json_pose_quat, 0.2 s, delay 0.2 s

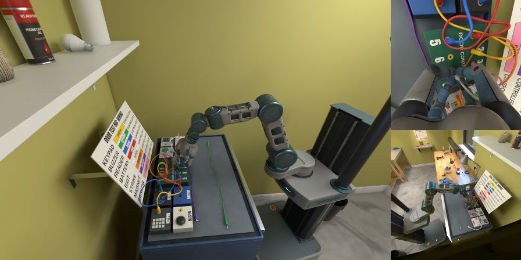R 702 -102 1034, 36 -11 -93, 42 -87 27, 4, tips 0 -12 156, 13 0 156, 0 12 157, -11 0 156. Base. Camera 771 561 1676, -19 -81 -55, -97 23 -1
{"arm": {"position": [0.702, -0.102, 1.034], "rotation": [0.098, 0.952, 0.240, 0.162], "gripper": 0.004, "thumb": [0.000, -0.012, 0.156], "index": [0.013, 0.000, 0.156], "middle": [0.000, 0.012, 0.157], "ring": [-0.011, 0.000, 0.156]}, "base": [0.000, 0.000, 0.000]}

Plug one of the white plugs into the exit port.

{"arm": {"position": [0.703, -0.102, 1.048], "rotation": [0.099, 0.952, 0.239, 0.165], "gripper": 0.000, "thumb": [0.000, 0.016, 0.138], "index": [-0.025, 0.000, 0.124], "middle": [0.000, -0.029, 0.122], "ring": [0.027, 0.000, 0.125]}}
